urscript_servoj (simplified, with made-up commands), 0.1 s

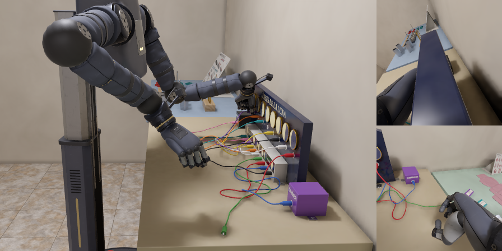R joints 17 89 -72 141 -5 -62 136, 332 -329 140, 22 27 -94, 77 -64 0, 10, tips 17 29 106, 17 65 108, 6 43 74, -10 40 66, -21 39 59. L joints 23 8 -3 85 -33 -102 104, 549 378 105, 28 9 -96, 29 -96 0, 0, tips 14 -37 105, 19 -57 108, 7 -45 62, -10 -43 56, -22 -42 51. Torso joints 826. Base. Camera 374 -1307 558, -6 95 -30, 100 7 2
right: servoj([0.3032, 1.5587, -1.2547, 2.4623, -0.0892, -1.0803, 2.3753])
right: rq_move(229)
right: set_thumb([0.017, 0.029, 0.106])
right: set_index([0.017, 0.065, 0.108])
right: set_middle([0.006, 0.043, 0.074])
right: set_ring([-0.010, 0.040, 0.066])
right: set_little([-0.021, 0.039, 0.059])
left: servoj([0.3938, 0.1373, -0.0606, 1.4840, -0.5686, -1.7868, 1.8222])
left: rq_move(255)
left: set_thumb([0.014, -0.037, 0.105])
left: set_index([0.019, -0.057, 0.108])
left: set_middle([0.007, -0.045, 0.062])
left: set_ring([-0.010, -0.043, 0.056])
left: set_little([-0.022, -0.042, 0.051])
set_torso([0.826])
set_base([0.000, 0.000, 0.0000])

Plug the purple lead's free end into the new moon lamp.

right: servoj([0.3101, 1.5487, -1.2483, 2.4548, -0.0710, -1.0818, 2.3600])
right: rq_move(230)
right: set_thumb([0.016, 0.029, 0.106])
right: set_index([0.017, 0.065, 0.109])
right: set_little([-0.021, 0.040, 0.059])
left: servoj([0.4211, 0.1377, -0.0633, 1.4448, -0.5671, -1.7638, 1.8236])
left: set_thumb([0.021, -0.058, 0.089])
left: set_index([0.024, -0.034, 0.090])
left: set_little([-0.021, -0.041, 0.052])
set_base([0.000, 0.000, -0.0007])
